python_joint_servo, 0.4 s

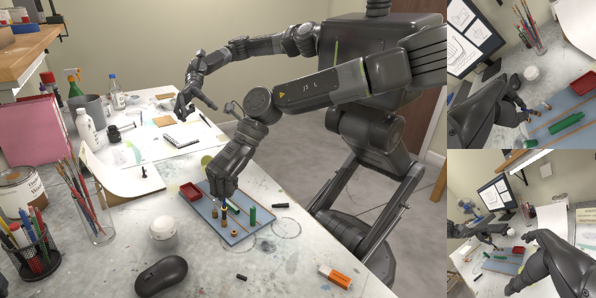R joints 54 77 -59 101 135 -32 8, 495 -263 190, -3 87 -50, 100 4 1, 96, tips 15 -12 123, 24 106 124, 6 107 125, -10 40 66, -21 39 59. L joints 105 15 -118 80 65 -55 80, 618 47 107, 0 1 -100, -100 -2 0, 0, tips 15 -36 125, 16 -54 126, 7 -44 75, -10 -40 66, -21 -39 60. Torso joints 248. Base. Camera 898 478 511, -48 -73 -48, -82 57 -4
right.servo_j([0.945, 1.337, -1.025, 1.764, 2.359, -0.559, 0.134])
right.gripper.move(0.096)
right.move_thumb(0.015, -0.012, 0.123)
right.move_index(0.024, 0.106, 0.124)
right.move_middle(0.006, 0.107, 0.125)
right.move_ring(-0.010, 0.040, 0.066)
right.move_little(-0.021, 0.039, 0.059)
left.servo_j([1.825, 0.267, -2.051, 1.391, 1.133, -0.958, 1.401])
left.gripper.move(0.000)
left.move_thumb(0.015, -0.036, 0.125)
left.move_index(0.016, -0.054, 0.126)
left.move_middle(0.007, -0.044, 0.075)
left.move_ring(-0.010, -0.040, 0.066)
left.move_little(-0.021, -0.039, 0.060)
torso.move(0.248)
base.move(0.000, 0.000, 0.000)

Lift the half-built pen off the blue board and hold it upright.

right.servo_j([0.943, 1.337, -1.024, 1.764, 2.362, -0.558, 0.131])
right.move_thumb(0.016, -0.013, 0.123)
right.move_middle(0.006, 0.106, 0.125)
right.move_little(-0.021, 0.039, 0.060)
left.move_thumb(0.016, -0.046, 0.122)
left.move_index(0.017, -0.046, 0.123)
left.move_middle(0.007, -0.044, 0.069)
left.move_ring(-0.010, -0.040, 0.061)
left.move_little(-0.020, -0.039, 0.055)
